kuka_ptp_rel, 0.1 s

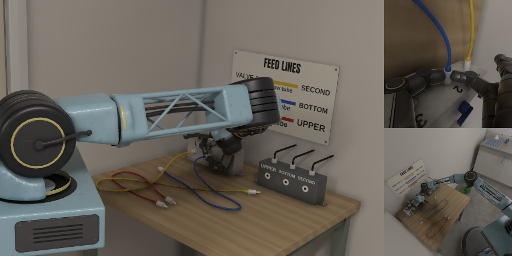R joints -6 86 67 62 -28 50 -76, 683 655 44, -32 64 -70, -32 62 72, 6, tips 0 -16 157, 30 95 176, 0 13 159, -30 108 170. Torso joints 593. Base. Camera 12 -928 629, 35 90 -27, 94 -34 6

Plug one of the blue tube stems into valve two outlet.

PTP_REL {A1 -0.06, A2 0.11, A3 0.01, A4 -0.29, A5 0.02, A6 0.19, A7 -0.12}
GRIP(0.0)
